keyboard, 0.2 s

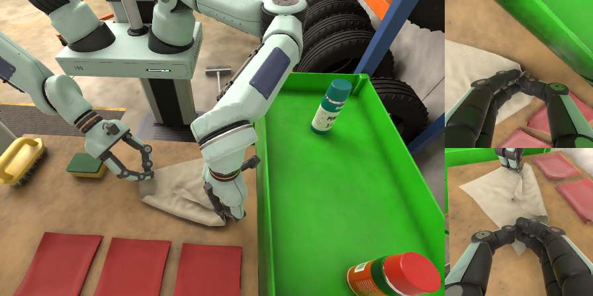R -222 516 304, 62 70 -35, -49 -1 -87, 0, tips 0 -4 174, 15 3 176, -15 3 176. L -3 523 210, 0 100 -1, 58 0 -81, 0, tips 0 10 176, 15 -7 178, -15 -6 178. Camera 1345, -2 80 60, 100 2 0

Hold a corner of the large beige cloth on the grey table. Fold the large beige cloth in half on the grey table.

-
